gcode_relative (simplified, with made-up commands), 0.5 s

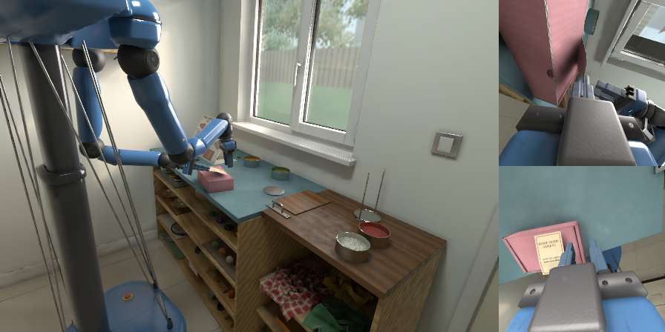R 561 -90 974, 13 -5 -99, -35 -94 0, 30. L 517 27 925, 78 -58 -23, 22 -9 97, 0. Base. Camera -300 -1031 1416, 69 64 -33, 69 -72 5

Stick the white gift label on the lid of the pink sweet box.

T1 G91 G1 X41.1 Y58.4 Z-34.5
T2 G91 G1 X-4.8 Y2.2 Z-19.1 A-0.6 B-1.0 C0.0 S0.4
